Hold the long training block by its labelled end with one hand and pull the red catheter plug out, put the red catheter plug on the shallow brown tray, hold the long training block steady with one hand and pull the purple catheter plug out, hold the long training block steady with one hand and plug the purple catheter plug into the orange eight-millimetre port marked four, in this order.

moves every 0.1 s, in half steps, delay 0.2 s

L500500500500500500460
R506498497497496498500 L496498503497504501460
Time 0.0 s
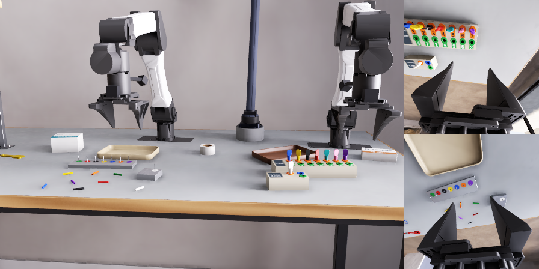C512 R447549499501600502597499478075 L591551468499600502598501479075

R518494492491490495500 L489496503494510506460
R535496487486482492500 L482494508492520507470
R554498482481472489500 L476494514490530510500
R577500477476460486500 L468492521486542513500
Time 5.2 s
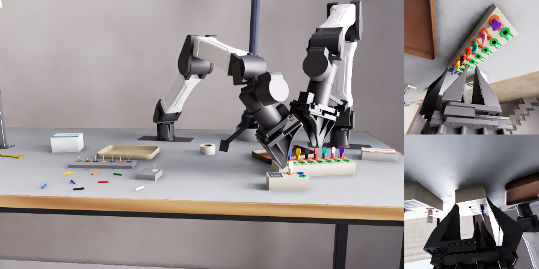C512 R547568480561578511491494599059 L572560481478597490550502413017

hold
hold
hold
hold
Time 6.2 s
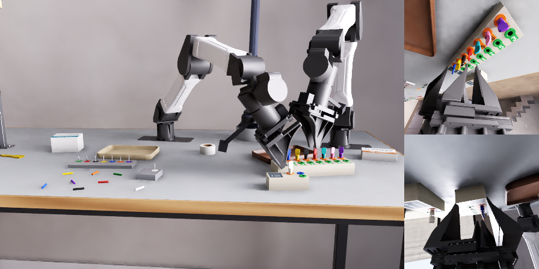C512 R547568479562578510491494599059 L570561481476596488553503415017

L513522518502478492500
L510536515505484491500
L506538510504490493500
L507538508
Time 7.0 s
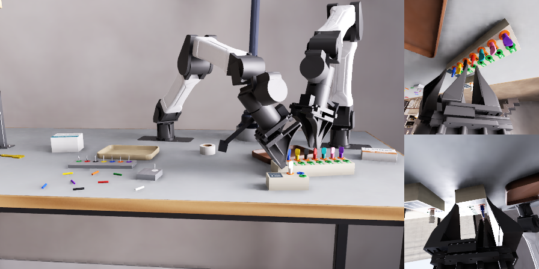C512 R547568479561578510491494599059 L571562484481597486563501422017

L506516506
L505500503504498493500
L505498503505496491500
L507502504
L505516503
L504530505504498493500
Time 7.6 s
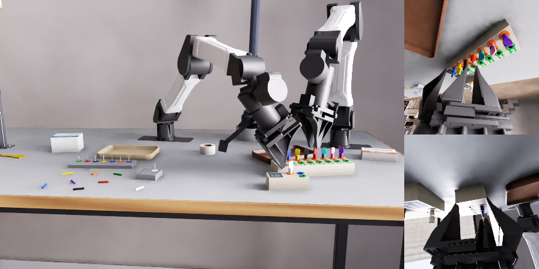C512 R547568479561578510491494599059 L572561484481597486564501423017

L504536505
L504538505
hold
L504538505
hold
hold
L505518503
L507504504
L509506509507498492500
L513514514509498491500
L509524512507498492500
L507532508506498494500
L505536507
L505538507
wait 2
L504518505504498493500
L503502504
L505506507507498492500
L507514513509498491500
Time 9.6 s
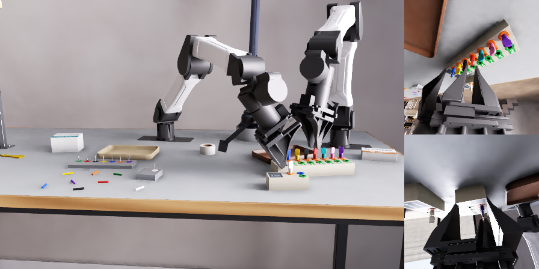C512 R547568479561578510491494599059 L572562484482597486564501423016

L506524510507498492500
L502532508506498494500
L503536506
L503538506
L503540506
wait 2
R503528511504496505512 L503516504503498495500
R499522506503498502500 L503496502
R503500499499498493500 L503484499
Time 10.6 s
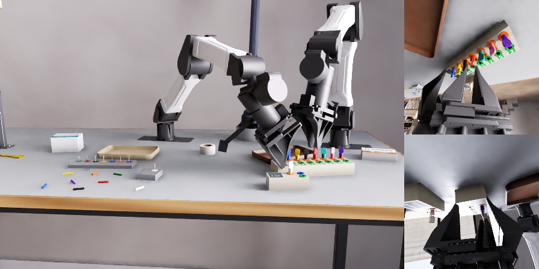C512 R547568479561578510491494599059 L572561485482597486564501423016

R504476493496500482500 L502476501502498497500
R505474491497500473500 L500478500
R509472491497500464500 L499482502502498497500
R511466485495500456500
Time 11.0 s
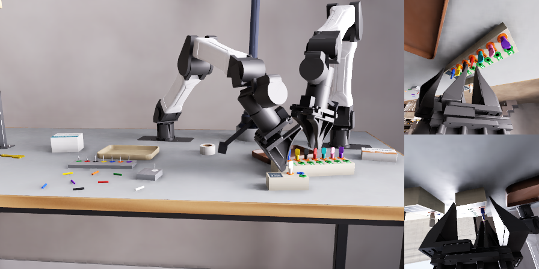C512 R546570479561578511492493599071 L572561485483598487564501423017

R513468484494500453500
R517472486494500458500
R518472487493500464500
L497496501501500498500
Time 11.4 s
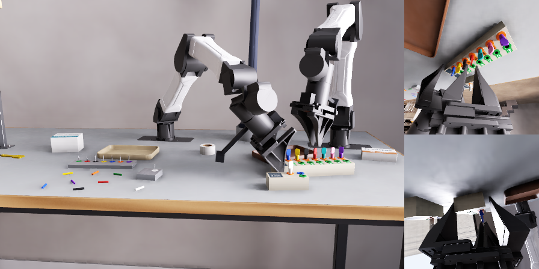C512 R545571480571570512492491599071 L572560485484598488564501423017

R517460489491500479500
R515462490
hold
R509466496494500490500
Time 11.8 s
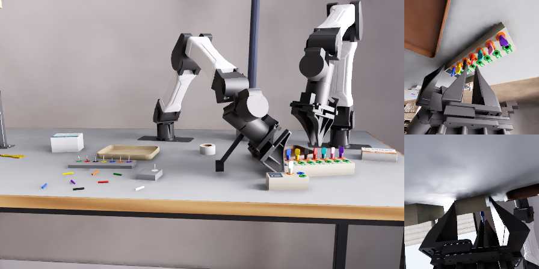C512 R546572479578561512491492599071 L573560485484598488564501423017

R515466502496498491500
R523464508496496491500
R526462507494496490500
R523460504
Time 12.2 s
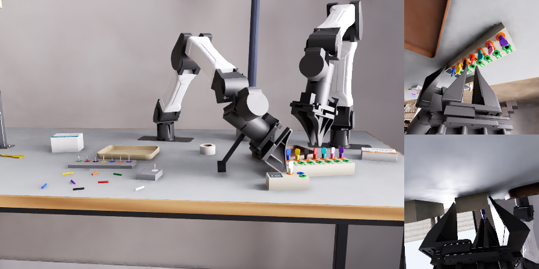C512 R547572479579560512490493599071 L573560485484598488564501423017

hold
R518462501
hold
R512466500495498493500
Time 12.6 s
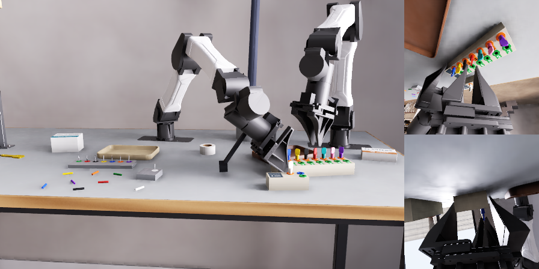C512 R549571479580559512489494599071 L573560485484598488564501423017

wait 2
R512466500495498493460 L494496499497502501500
R512466500495498493460 L491500500497506505500
R512466500495498493460 L492514502498506503500
R512466500495498493490 L494530503501506503500
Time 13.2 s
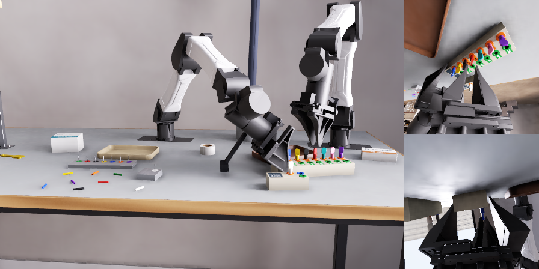C512 R549571479580558513489494599061 L573560485484598488564501423017

R512466500495498493490 L494538506
R512466500495498493490 L495538504
L493532501
L492528498
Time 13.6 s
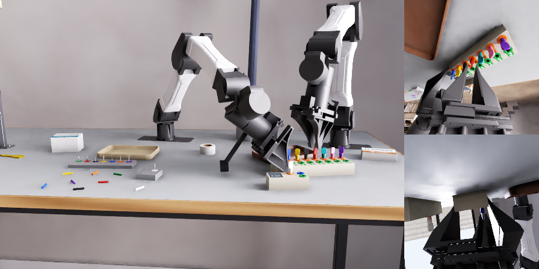C512 R549571479580558513489494599060 L573562486484598489564502423017

L492522498
L493518501502504501500
hold
hold
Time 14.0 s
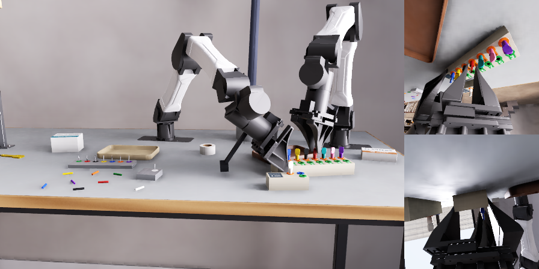C512 R549571479580558513489494599060 L572565486483598488564502423017

R484542521511502513500 L494502499498504503484
R455614544525506532500 L495494497495504504500
R429662566536508550500 L495490497
R406694583544508561500
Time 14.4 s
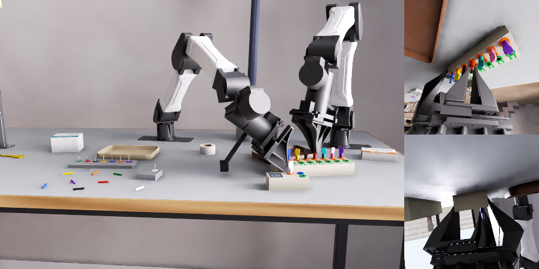C512 R549571479580558513489494599060 L572565485483598488564502423003

R403698588546508565500
R403696588
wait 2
R406692587 L489472487490502506500
L484456480484504507500
L482454474485522510500
L484456471487546511500
L484456471489566512500
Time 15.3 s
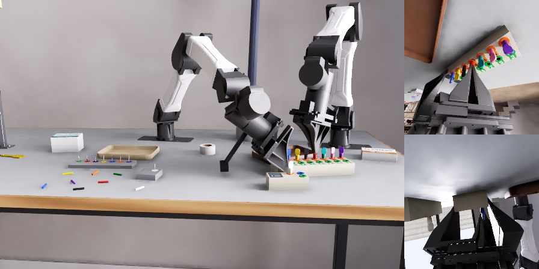C512 R548572480579560513490493599060 L572565485483598488563501422002

L483458472489580512500
L482460474490586513500
L483472477490584513500
L485480478490566513500
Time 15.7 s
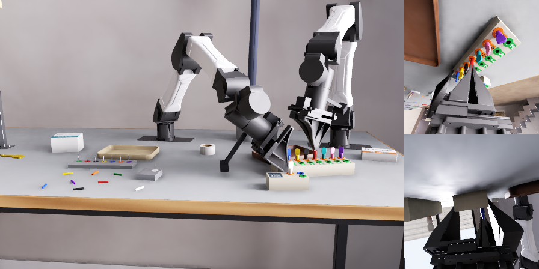C512 R548572480579560513490493599060 L572562485479598493542502409002

L485484478491546511500
hold
hold
L499480497499504502500
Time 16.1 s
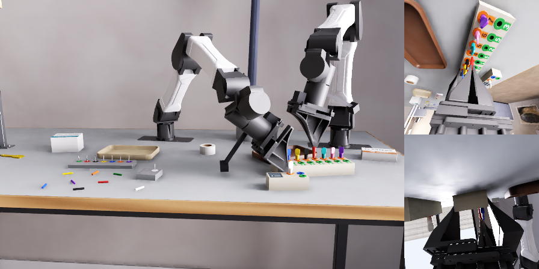C512 R548572480579560513490493599060 L571560483474596497514501401002

L503464506501498503500
L498448520505502503500
L491438536508508507500
L484446562514520512500
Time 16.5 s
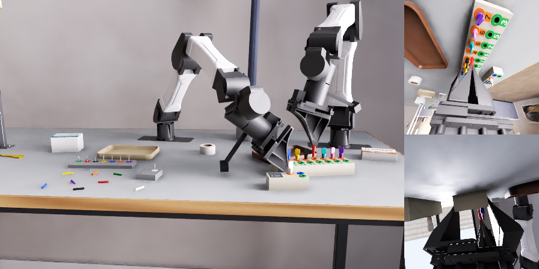C512 R548572480579560513490493599060 L571559483473596498511501401002

L477464583519532520500
L465486600520544530500
L456500604521552537500
L453510609523556540500
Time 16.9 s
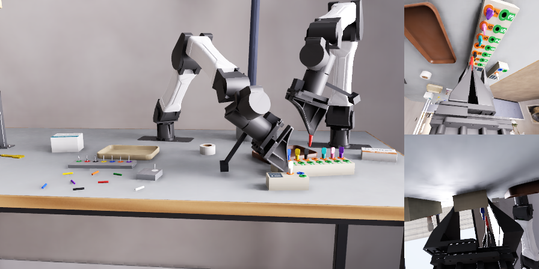C512 R548572480579560513490493599060 L569552489469595503504505400002

L450510607521558544500
L448508602520558546500
L451512596519554545500
L457530581518546538500
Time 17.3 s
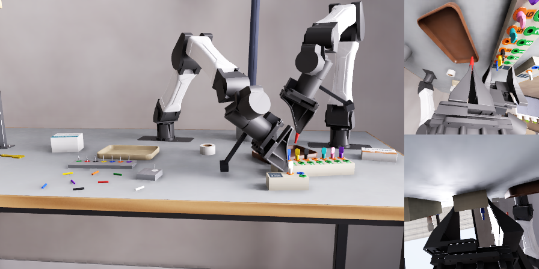C512 R548572480579560513490493599060 L563554502458588521479514403002

L463552566517536528500
L472562542
L478564522506516515500
L484552507
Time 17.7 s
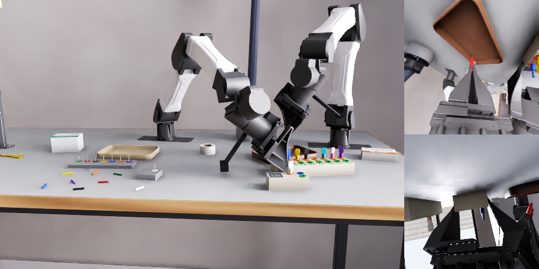C512 R548572480579560513490493599060 L559559514452579539458519411002

L487536499
hold
hold
hold
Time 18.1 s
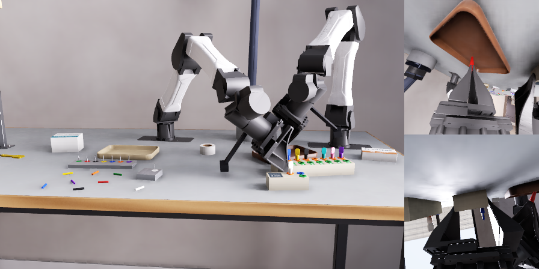C512 R548572480579560513490493599060 L558566516452577542454519413002

hold
L496506503503502502514
L498502503502500501500
L496486503501500503500
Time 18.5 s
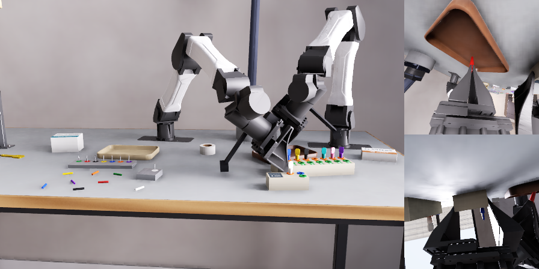C512 R548572480579560513490493599060 L558566515450577541454517413002

L494464499497500505500
L498440495494500503500
L505418487491500500500
L521418475490500494500
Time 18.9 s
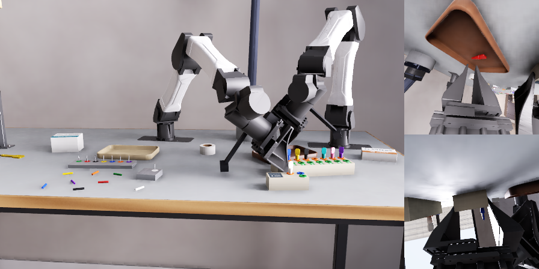C512 R548572480579560513490493599060 L558566516451576541454518413016

L546436464493502484500
L577464449490502474500
L600484432485504469500
L614496419481506464500
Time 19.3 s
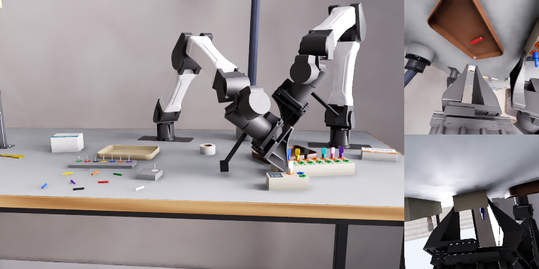C512 R548572480579560513490493599060 L558555511450579536455512412016

L620502411477508464500
L618504403472510464500
L613510400470512467500
L599522418475512470500
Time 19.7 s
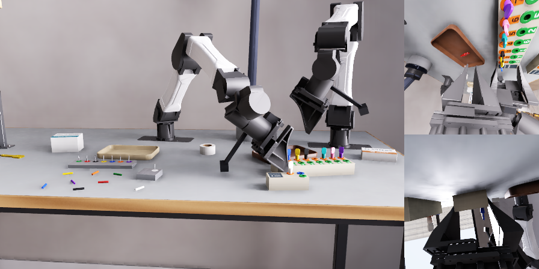C512 R548572480579560513490493599060 L573553499460587528459511409016

L582532438481512476500
L558534461487510482500
L537532475
hold
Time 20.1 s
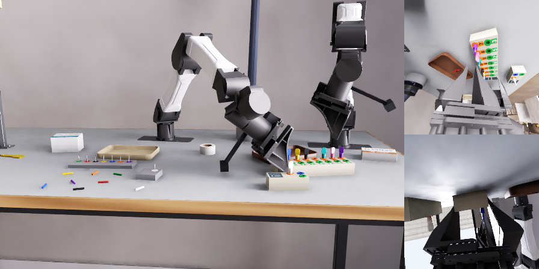C512 R548572480579560513490493599060 L586556489473594519458507409016

hold
L507514492499504497500
hold
hold
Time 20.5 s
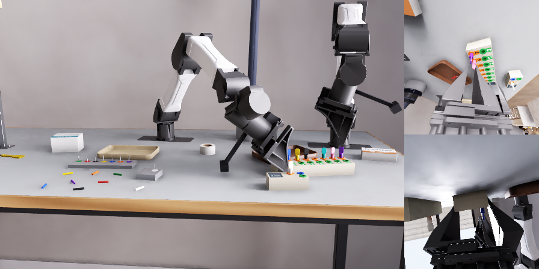C512 R548572480579560513490493599060 L589558487476595518456505410016

L501508498498504499500
L497506501497506498500
L496518503
L498530503499506497500
L498538503501506498500
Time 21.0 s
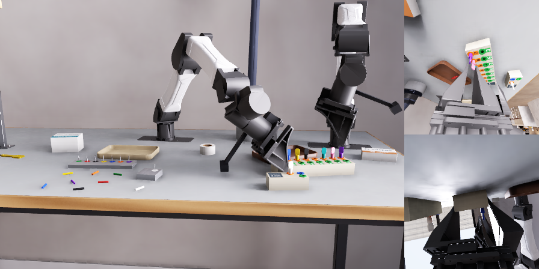C512 R548572480579560513490493599060 L589558487476596517455505411016

L499540502
L498536499
L498532499
hold
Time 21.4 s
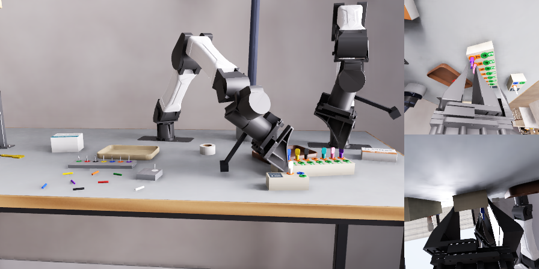C512 R548572480579560513490493599060 L589562488477596518455506411016

hold
hold
hold
L500508500501500498484
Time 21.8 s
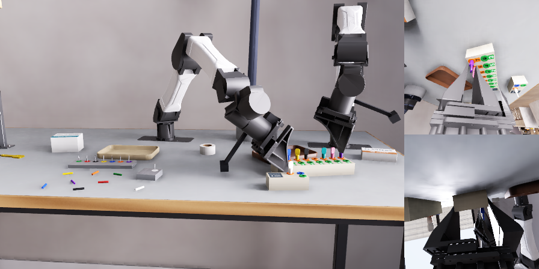C512 R548572480579560513490493599060 L589564488477596518454505411016

L501506503501498498500
L500506500
hold
hold
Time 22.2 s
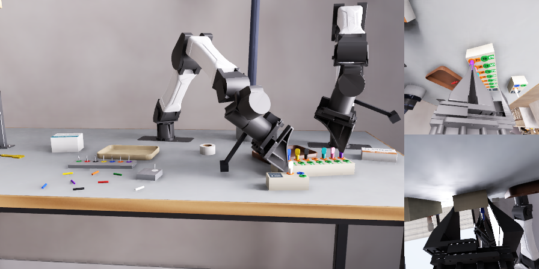C512 R548572480579560513490493599060 L589564488477596518455506411002

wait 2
L495490493495498502500
L492476489488492505500
L492470486486474504500
L492468486486452504500
L494468485485434503500
L495470484484422500500
L495472484484414500500
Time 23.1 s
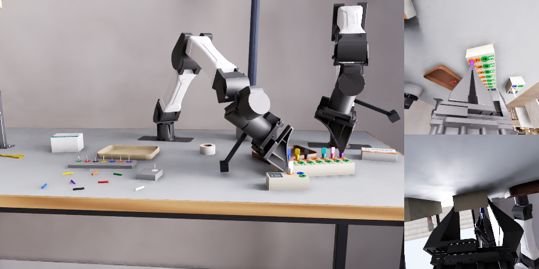C512 R548572480579559513490493599060 L589564488476596516461505408002

L496472482487410499500
L495472481486408501500
L495472481486408501500
L495480481486410501500
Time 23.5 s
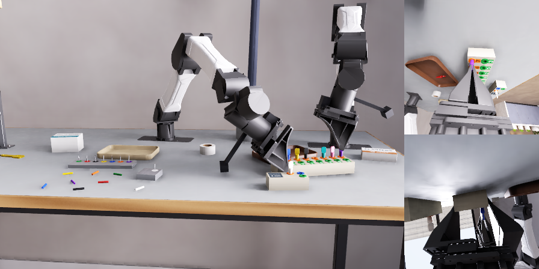C512 R548572480580559513489493599060 L589563488474596506493504400002

L494490483488414500500
L496498491493432501500
hold
hold
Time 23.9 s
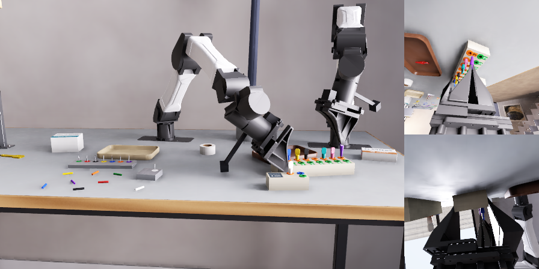C512 R548572480579559513489493599060 L589559486475596490532499405002

L497500496497484501500
L498498499
hold
hold
